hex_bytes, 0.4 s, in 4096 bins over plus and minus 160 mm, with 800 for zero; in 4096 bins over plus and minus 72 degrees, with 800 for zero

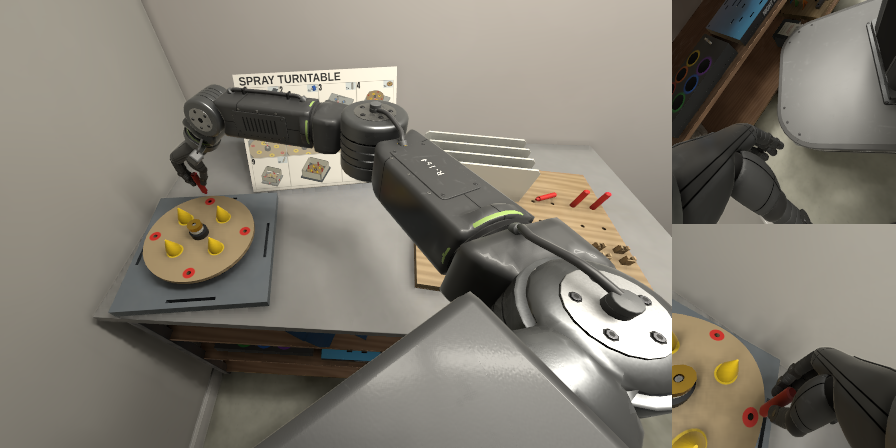R -317 421 457, -1 100 0, -97 -1 23, 8, tips 13 28 104, 20 49 105, 5 49 105, -9 35 48, -18 35 44. L -248 944 -164, -14 89 -44, -27 -46 -84, 81, tips 13 10 103, 18 -89 104, 3 -90 105, -11 -90 102, -24 -88 86. Base. Head -32 52. Camera 1376, 0 79 62, 100 0 0

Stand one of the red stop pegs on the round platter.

7F57E0926792829800FFF800800800800800800800800800800800800800800800800800800800800800000800800800800800800800800800800800800800800800800800800800800
